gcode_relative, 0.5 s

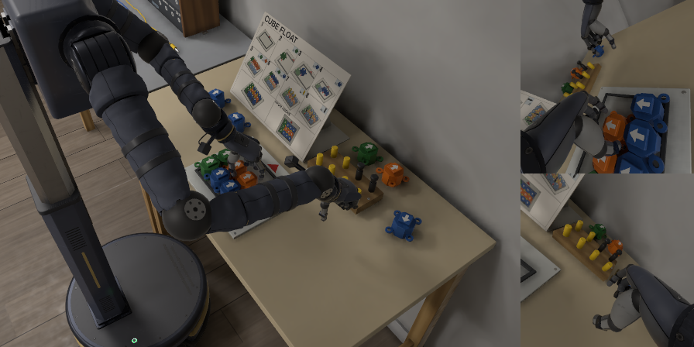R 496 -471 87, -1 1 -100, 98 20 0, 41, tips 15 8 124, 15 85 125, 6 44 74, -10 41 66, -21 39 59. L 367 -239 71, 0 0 -100, -75 66 0, 40, tips 15 -10 124, 15 -83 126, 6 -45 64, -10 -42 57, -22 -41 52. Camera -74 -1062 1089, 34 58 -74, 86 -51 0

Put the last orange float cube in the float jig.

T1 G91 G1 X72.7 Y-89.7 Z-3.5 A-0.1 B-0.1 C-45.7 S41.7
T2 G91 G1 X11.6 Y58.7 Z16.9 A0.0 B0.0 C0.0 S41.4
T2 M100 (middle) 0.0 0.6 7.7
T2 M100 (ring) 0.1 2.6 4.4
T2 M100 (little) -0.8 0.1 3.6
